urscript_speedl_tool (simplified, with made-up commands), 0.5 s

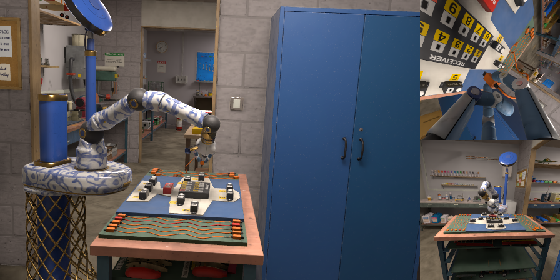R -17 375 1803, -12 73 67, 0 -67 74, 22, tips 0 29 102, 15 4 148, -13 3 148. Base. Camera 555, 1 15 99, 100 -4 0

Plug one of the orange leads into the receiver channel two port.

speedl(in_tool([-0.011, -0.078, 0.087, -0.02, 0.00, 0.03]), a=5)
rq_move(242)
set_thumb([0.000, 0.000, 0.000])
set_index([0.000, 0.000, 0.000])
set_middle([0.000, 0.000, 0.000])
set_base([0.000, 0.000, 0.000])
